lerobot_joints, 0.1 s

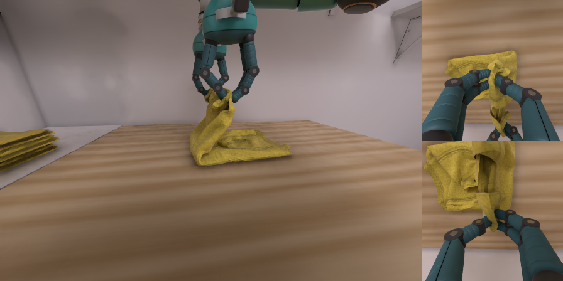R joints 113 54 -65 78 94 -100 -33, 594 -160 145, -1 0 -100, 12 99 0, 0, tips 0 -8 143, 12 9 145, -12 9 145. L joints 125 17 -68 77 -86 96 162, 448 -151 144, 2 -4 -100, 27 96 -3, 2, tips 0 10 143, 12 -10 145, -12 -9 145. Torso joints 372. Base. Head -18 20. Camera 182 -29 154, 89 -29 -34, -31 -95 0
{"right_j1.pos": 113.4, "right_j2.pos": 54.4, "right_j3.pos": -65.4, "right_j4.pos": 78.3, "right_j5.pos": 93.5, "right_j6.pos": -100.4, "right_j7.pos": -33.2, "right_grip.pos": 0, "right_thumb_x.pos": 0.0, "right_thumb_y.pos": -8.4, "right_thumb_z.pos": 142.5, "right_index_x.pos": 11.5, "right_index_y.pos": 9.1, "right_index_z.pos": 144.5, "right_middle_x.pos": -11.5, "right_middle_y.pos": 9.2, "right_middle_z.pos": 144.9, "left_j1.pos": 125.1, "left_j2.pos": 17.4, "left_j3.pos": -67.9, "left_j4.pos": 77.1, "left_j5.pos": -86.3, "left_j6.pos": 95.7, "left_j7.pos": 161.7, "left_grip.pos": 2, "left_thumb_x.pos": 0.0, "left_thumb_y.pos": 9.6, "left_thumb_z.pos": 143.1, "left_index_x.pos": 11.5, "left_index_y.pos": -10.2, "left_index_z.pos": 145.0, "left_middle_x.pos": -11.5, "left_middle_y.pos": -9.2, "left_middle_z.pos": 144.9, "t1.pos": 371.6, "forward.pos": 0.0, "left.pos": 0.0, "turn_left.pos": 0.0, "pan.pos": -18.1, "tilt.pos": 20.1}

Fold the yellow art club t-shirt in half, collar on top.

{"right_j1.pos": 111.5, "right_j2.pos": 57.0, "right_j3.pos": -65.0, "right_j4.pos": 79.9, "right_j5.pos": 93.2, "right_j6.pos": -99.8, "right_j7.pos": -35.0, "right_grip.pos": 0, "right_thumb_x.pos": 0.0, "right_thumb_y.pos": 8.9, "right_thumb_z.pos": 133.1, "right_index_x.pos": 11.5, "right_index_y.pos": -5.3, "right_index_z.pos": 137.6, "right_middle_x.pos": -11.5, "right_middle_y.pos": -5.3, "right_middle_z.pos": 138.5, "left_j1.pos": 124.8, "left_j2.pos": 15.2, "left_j3.pos": -68.3, "left_j4.pos": 75.6, "left_j5.pos": -88.0, "left_j6.pos": 93.1, "left_j7.pos": 161.0, "left_grip.pos": 0, "left_thumb_x.pos": 0.0, "left_thumb_y.pos": -9.6, "left_thumb_z.pos": 132.7, "left_index_x.pos": 11.5, "left_index_y.pos": 5.2, "left_index_z.pos": 137.9, "left_middle_x.pos": -11.5, "left_middle_y.pos": 5.4, "left_middle_z.pos": 138.5, "t1.pos": 371.5, "forward.pos": 0.0, "left.pos": 0.0, "turn_left.pos": 0.0, "pan.pos": -18.1, "tilt.pos": 20.3}
